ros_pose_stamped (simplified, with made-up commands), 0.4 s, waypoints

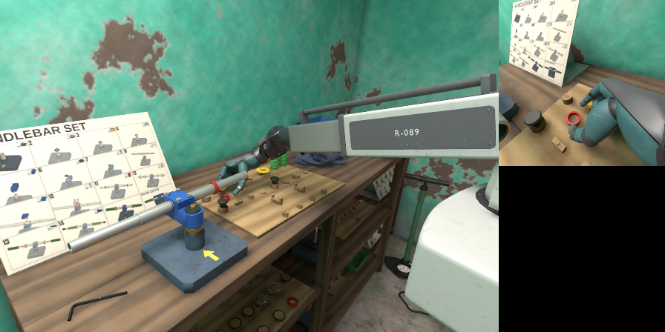R 708 134 36, -31 56 -77, 87 49 0, 23, tips 15 19 122, 15 77 123, 7 36 86, -8 31 78, -18 32 70. Base. Camera -15 545 433, 77 -53 -36, -56 -83 2
pose: {position: {x: 0.7078, y: 0.1344, z: 0.0365}, orientation: {x: -0.477, y: -0.810, z: -0.171, w: 0.295}}
gripper: {position: 0.0226}
thumb: {thumb_x: 0.0154, thumb_y: 0.0187, thumb_z: 0.1219}
index: {index_x: 0.0154, index_y: 0.0768, index_z: 0.1227}
middle: {middle_x: 0.0067, middle_y: 0.0358, middle_z: 0.0861}
ring: {ring_x: -0.0083, ring_y: 0.0310, ring_z: 0.0777}
little: {little_x: -0.0182, little_y: 0.0318, little_z: 0.0699}
base: {forward: 0.0000, left: 0.0000, turn_left: 0.000}

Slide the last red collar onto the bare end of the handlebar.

pose: {position: {x: 0.7019, y: 0.1454, z: 0.0218}, orientation: {x: -0.477, y: -0.810, z: -0.171, w: 0.295}}
thumb: {thumb_x: 0.0157, thumb_y: 0.0182, thumb_z: 0.1219}
index: {index_x: 0.0154, index_y: 0.0769, index_z: 0.1227}
middle: {middle_x: 0.0067, middle_y: 0.0359, middle_z: 0.0863}
ring: {ring_x: -0.0083, ring_y: 0.0310, ring_z: 0.0774}
little: {little_x: -0.0179, little_y: 0.0318, little_z: 0.0705}
